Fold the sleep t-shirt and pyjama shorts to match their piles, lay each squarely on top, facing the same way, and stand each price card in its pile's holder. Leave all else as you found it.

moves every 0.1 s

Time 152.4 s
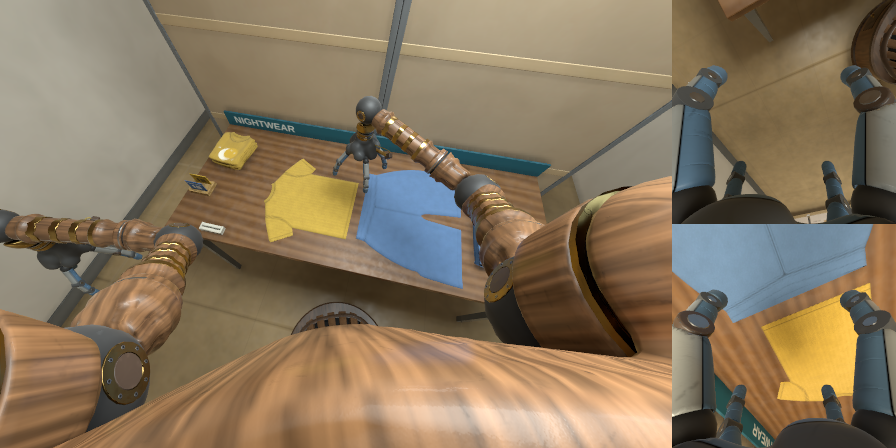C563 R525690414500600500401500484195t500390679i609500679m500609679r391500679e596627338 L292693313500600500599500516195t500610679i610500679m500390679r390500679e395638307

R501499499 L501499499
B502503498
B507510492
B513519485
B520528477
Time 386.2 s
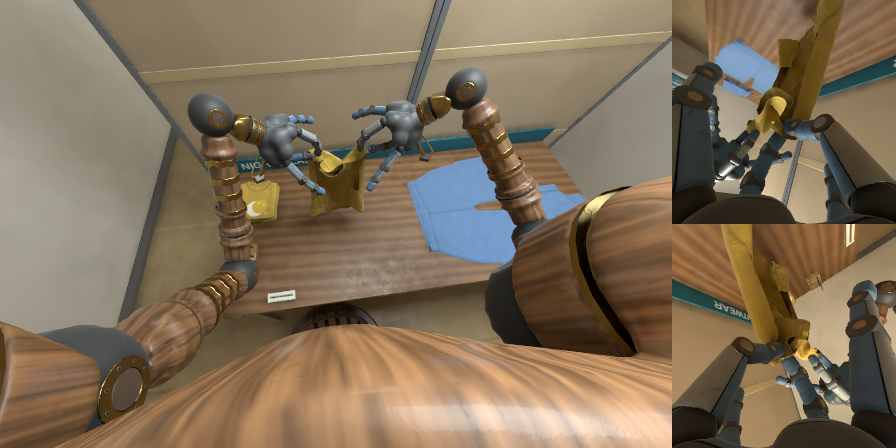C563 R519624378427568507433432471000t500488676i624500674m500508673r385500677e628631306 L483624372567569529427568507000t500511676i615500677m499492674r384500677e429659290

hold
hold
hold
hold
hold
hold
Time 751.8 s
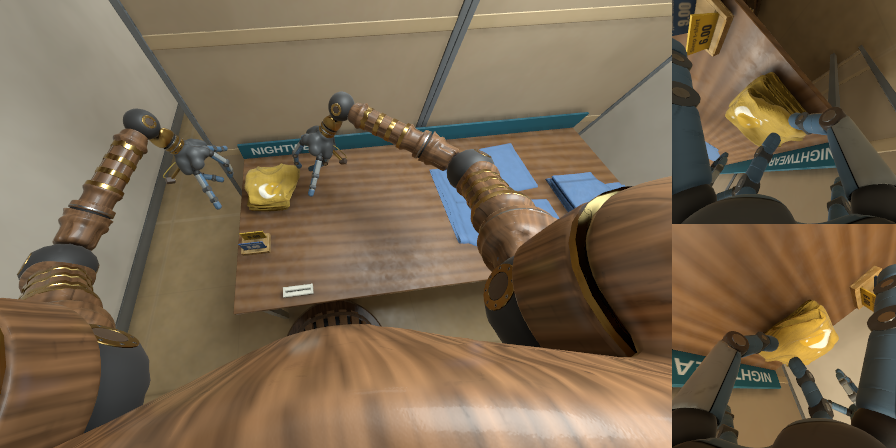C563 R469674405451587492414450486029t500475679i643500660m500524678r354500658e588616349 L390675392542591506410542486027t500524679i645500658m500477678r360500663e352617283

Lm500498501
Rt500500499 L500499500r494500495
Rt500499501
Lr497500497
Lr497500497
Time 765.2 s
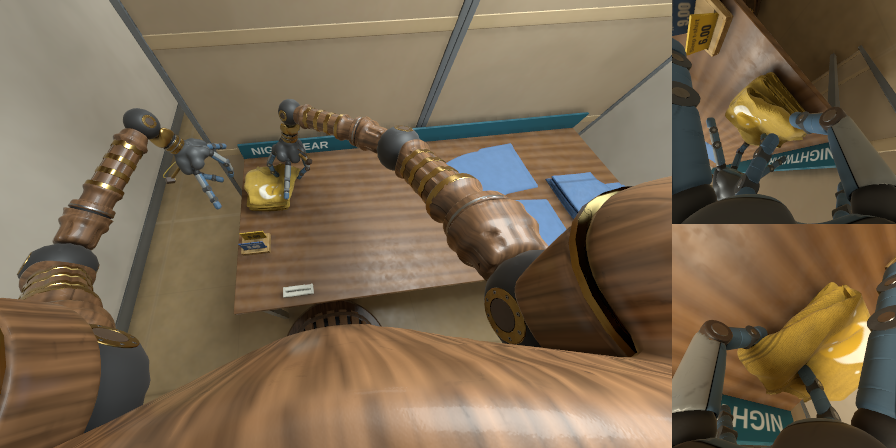C563 R447696411481597483402480496073t500454679i646500657m500547679r354500658e540605358 L390675392542591506410542486030t500525679i646500658m500475679r354500657e353617283

hold
Rm500499500
Rt500502499
Rt500506498i498500502m500493498r502500502
Rt500510497i493500506m500487496r506500505
Rt500509497i490500508m500487496r508500506
Rt500504499i491500507m500493499r508500506
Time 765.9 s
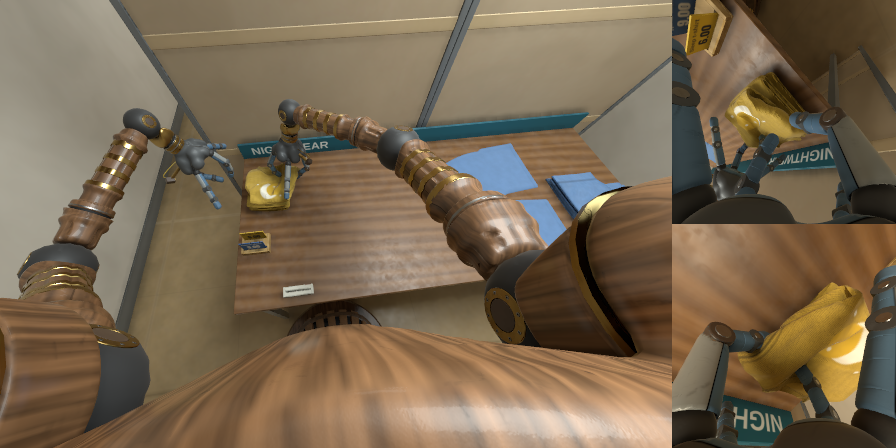C563 R447696411481597483402480496053t500463676i639500664m500537675r361500663e540605358 L390675392542591506410542486030t500525679i646500658m500475679r354500657e353617283

Rt500501501i492500506m500500501r508500506
Rt500499502i492500506m500503502r508500506
Ri493500505r508500505
Rt500499501i498500501m500502501r504500503
Ri503500498m500502501r500500499
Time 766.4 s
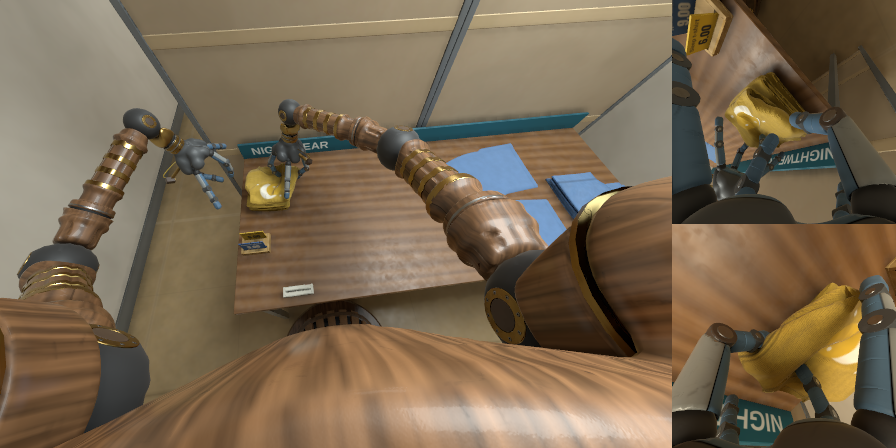C563 R447696411481597483402480496057t500462678i630500670m500539677r370500670e540605358 L390675392542591506410542486030t500525679i646500658m500475679r354500657e353617283

Ri504500497r496500497
R503498499500500501500t500498500i505500496m500503501r494500496
R505497499500500502500t500497501i508500493r490500493
R506497500501499503500t500490501i512500491m500508501r488500491e505499502
R507496500501499503500t500495501i511500492m500502501r490500492
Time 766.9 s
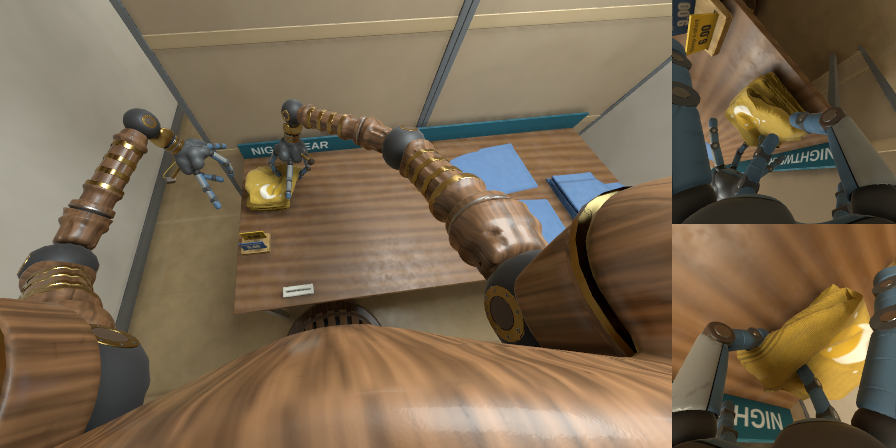C563 R448695412478596484403477495069t500456679i642500661m500544678r359500661e543605358 L390675392542591506410542486030t500525679i646500658m500475679r354500657e353617283

R508495502501500503500t500492500m500507501
R508496500500500504500t500498500m500502500
R509496501500499505500t500494500m500506500
R509495501501499506500
R507493501502499504500m500504500
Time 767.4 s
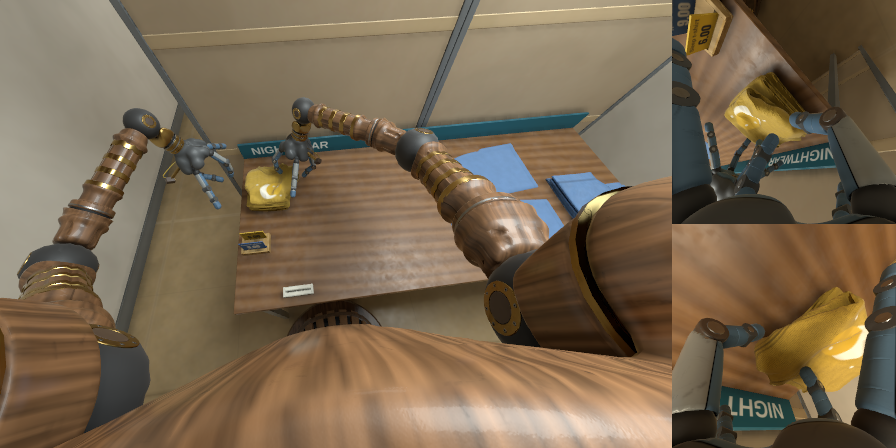C563 R452693413471594485405469494082t500449679i645500659m500551679r355500658e552607358 L390675392542591506410542486030t500525679i646500658m500475679r354500657e353617283

R505492500502499501500t500501500m501500500
R502491500502498497500m500499500
R501490500503498494500m500498500
R499489500503498493500t500503499i501500499m500496499
R499490500503497493500t500509497i499500501m500487496r504500503
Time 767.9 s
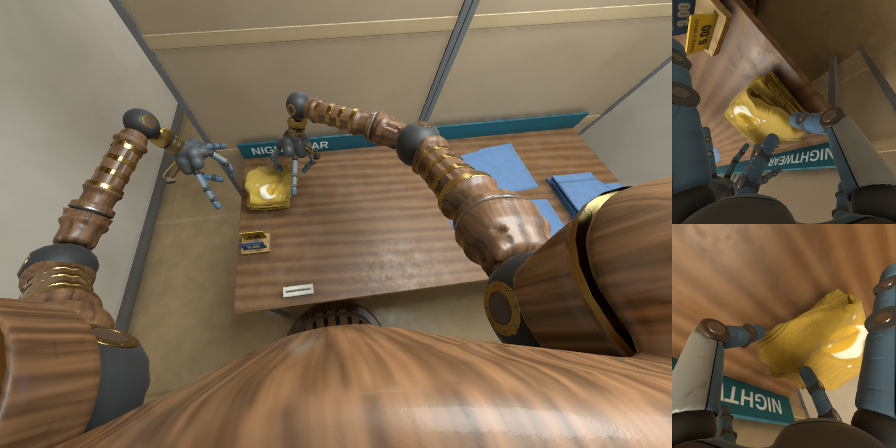C563 R453688413479597489403478489077t500452678i644500659m500548678r355500658e552604360 L390675392542591506410542486030t500525679i646500658m500475679r354500657e353617283

R500492500503497494500t500503500i501500499m500497500r499500499
R500493501503498494500t500506499i500500499m500491498r502500501
R500495500503499494500t500497502i502500498m500504502r497500498
R498497500504499495500t500503501m500498501
R497498499504499496500m500499502
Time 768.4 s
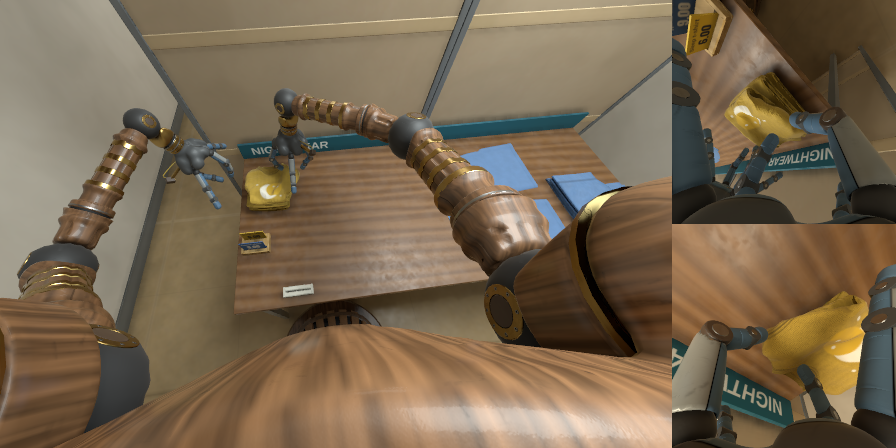C563 R452686414489599494402489485067t500456679i642500661m500543678r354500657e546599361 L390675392542591506410542486030t500525679i646500658m500475679r354500657e353617283

R495498498503500496500t500506500m500495501
R495499499503500497500t500505500
R495499499502500498500t500505500m500495500
R497499499502500498500t500505500m500494500e485494501
R498499499t500505500m500494500
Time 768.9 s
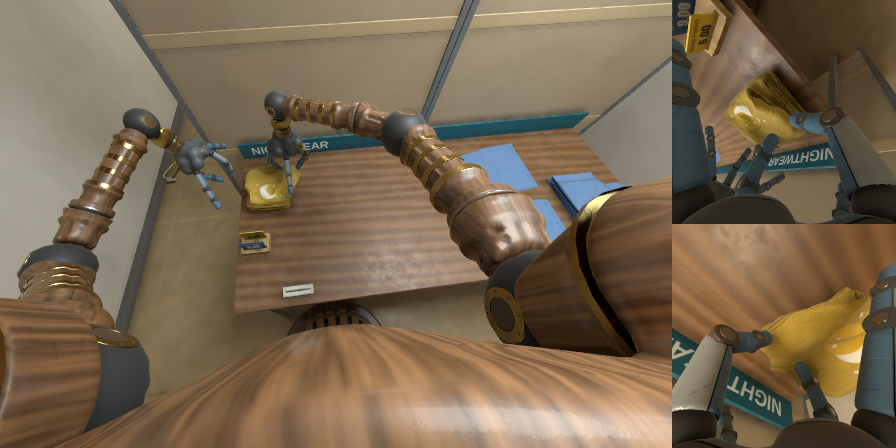C563 R449686415495600499401495484051t500465679i643500660m500536679r354500657e541596361 L390675392542591506410542486030t500525679i646500658m500475679r354500657e353617283

R498498499501500499500t500503499m500495498
Rt500511496i500500499m500483493r503500503
Rt500501499i503500497m500498499r501500500
Rt500507497i501500499m500490496r502500502
Rt500495503m500508504r498500498
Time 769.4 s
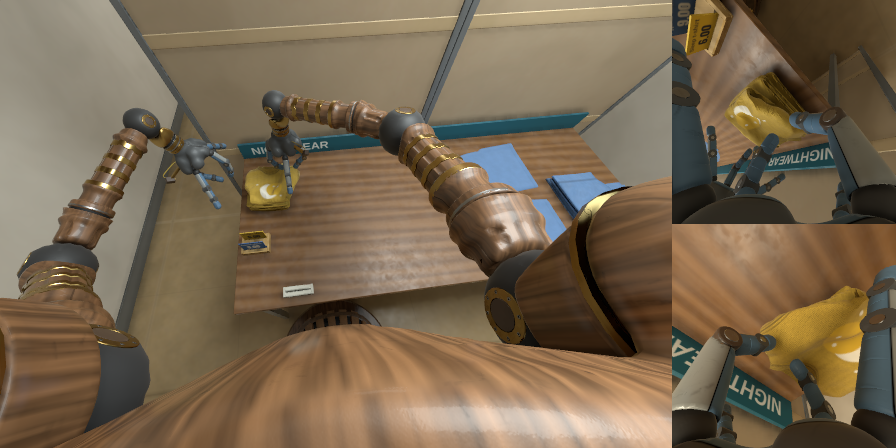C563 R448686415496600499401496484033t500472676i641500662m500525675r355500659e540595362 L390675392542591506410542486030t500525679i646500658m500475679r354500657e353617283

R502502498500500501500t500496502i503500497m500507503
R503504498500501501500t500494502i505500496m500509503
R504505498500501501500t500497501r498500498
R504505498500501502500m500503500
R503505498500501503500t500499500i505500496
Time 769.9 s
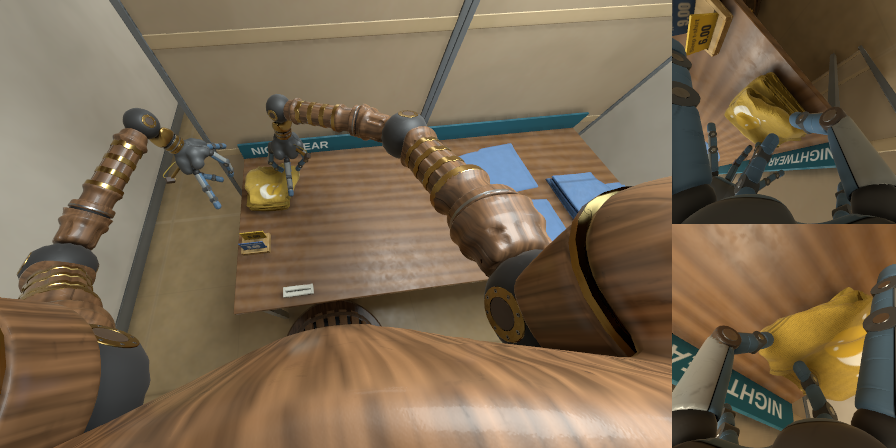C563 R449689414493600499401493486048t500466679i643500660m500534678r356500660e542597361 L390675392542591506410542486030t500525679i646500658m500475679r354500657e353617283

R503505499499501504500
R504504498499502504500i502500498
R503504498499502505500
R503503498499501507500
R504503498499501508500
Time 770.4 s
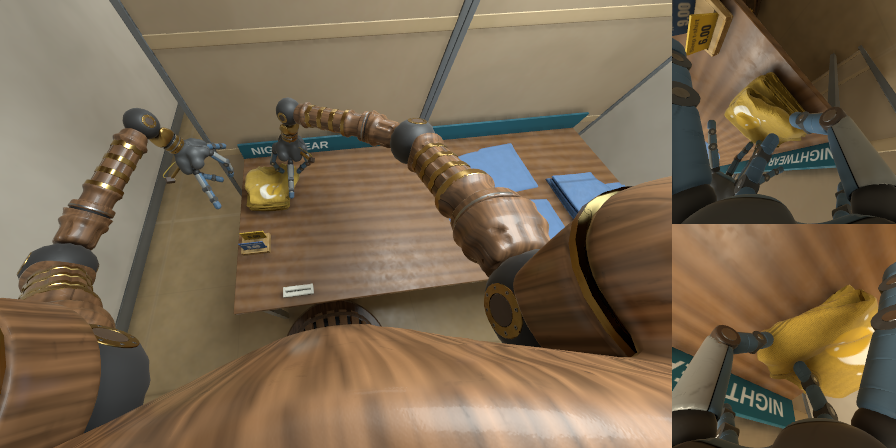C563 R450692414483599497402483489049t500466679i646500658m500535678r356500660e548602360 L390675392542591506410542486030t500525679i646500658m500475679r354500657e353617283

R503503498499501508500
R502503498498501508500
R502502499498501508500
R502503498498501508500t500499500
R502502499499501508500
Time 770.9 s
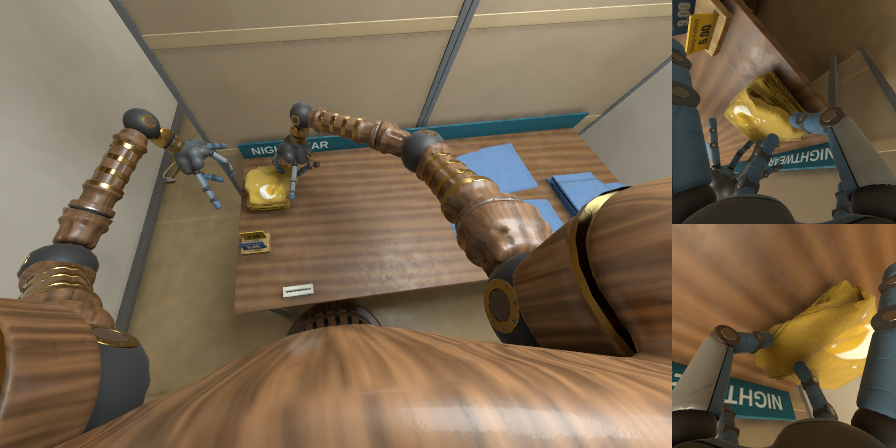C563 R450694413469595494406468491050t500465679i646500658m500535678r356500660e556608358 L390675392542591506410542486030t500525679i646500658m500475679r354500657e353617283

R503502499499501507500
R502501499498502507500
R502502499498501508500t500501500r498500498e506509495
R501502499499501509500t500503499i499500501m500495498
R501502499498501508500t500508497i494500505m500488495r502500501
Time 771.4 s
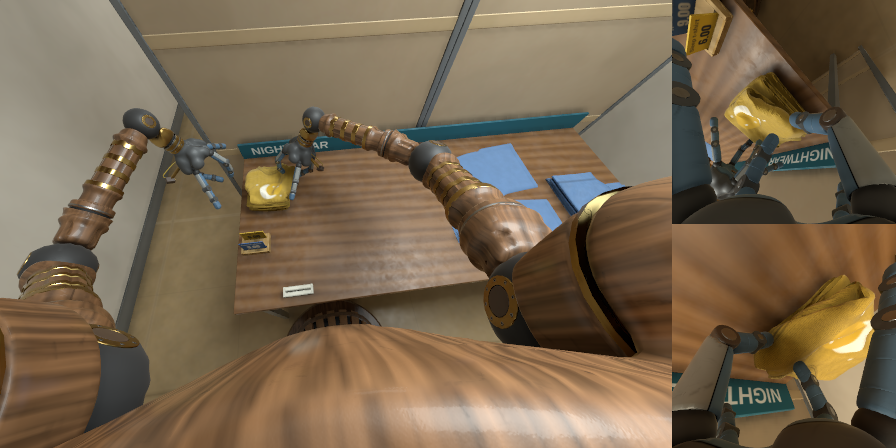C563 R450695413455589493411455495046t500467678i646500658m500533678r357500660e563614355 L390675392542591506410542486030t500525679i646500658m500475679r354500657e353617283

R500502498498501508500t500514493i493500506m500479490r504500504
R501501499499501508500t500517492i492500506m500476488r507500505
R501501499498501507500t500514493i492500506m500480490r506500505
R500500499498501506500t500508497i492500506m500489495r508500506
R500500499499501505500t500504499i492500505m500496499r508500505
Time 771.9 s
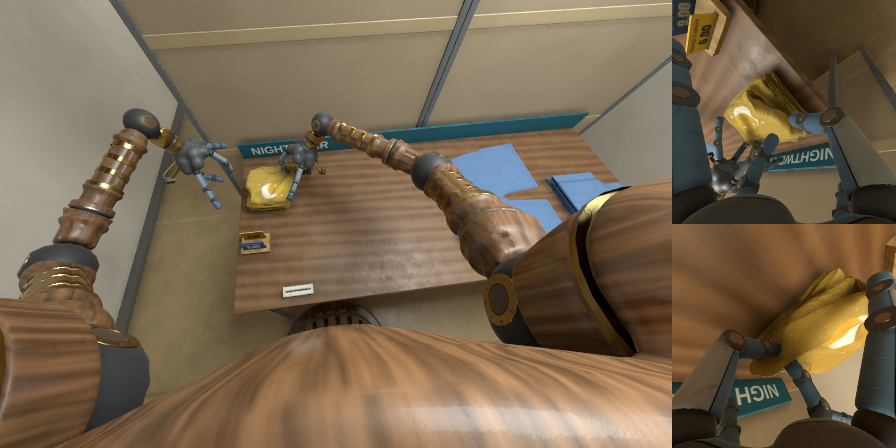C563 R449696413444582490417444498010t500482672i634500667m500512669r367500668e565620351 L390675392542591506410542486030t500525679i646500658m500475679r354500657e353617283

R500500499499502504500t500500502i492500505m500501502r506500504
Rt500499502i492500505m500503504
R501499499500500501500t500500503i492500505m500503505r505500503
Ri491500505m500503505r504500502
Rt500500502i495500502m500503504r501500501
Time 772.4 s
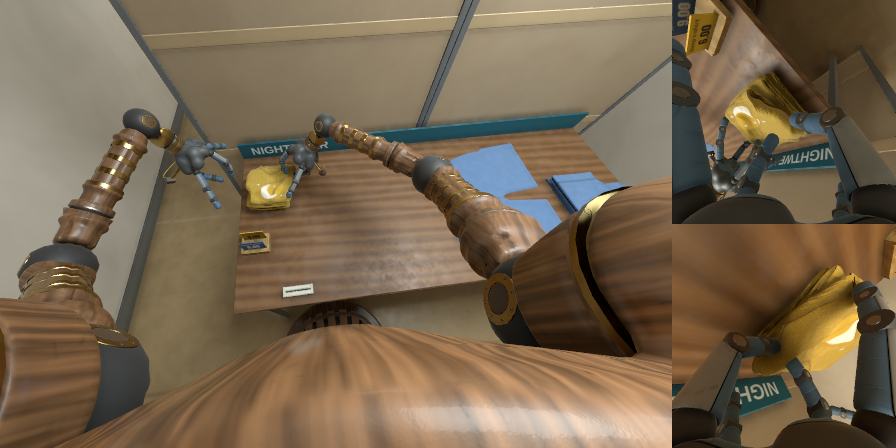C563 R448695413441581491419441499016t500480676i621500675m500516675r376500673e566622350 L390675392542591506410542486030t500525679i646500658m500475679r354500657e353617283

Ri501500499r498500499
Ri507500496m500502502r496500497
Rt500500501i511500494m500502502r490500493
R500500498t500499501i511500493m500502501r486500490
Ri510500494m500502501r486500489
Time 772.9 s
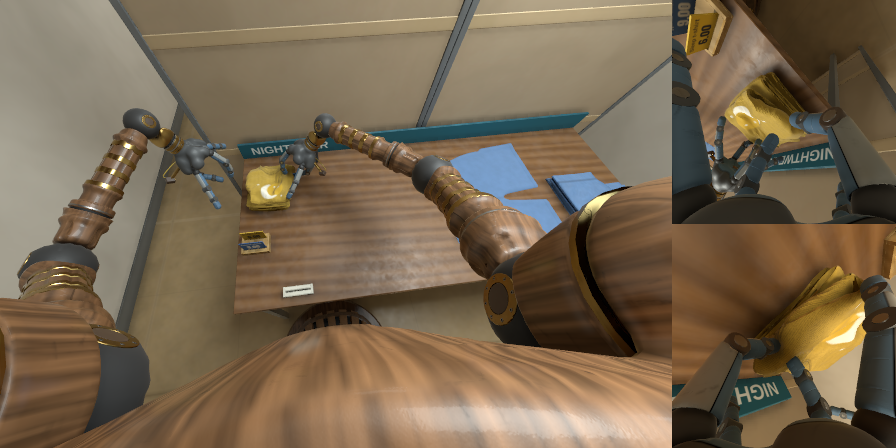C563 R448696413441581491419441499020t500479678i631500668m500519677r365500667e566622350 L390675392542591506410542486030t500525679i646500658m500475679r354500657e353617283

Ri508500494r491500493
Ri507500495r494500495
Ri505500496r494500495
Ri504500497
Ri503500498r496500496
hold
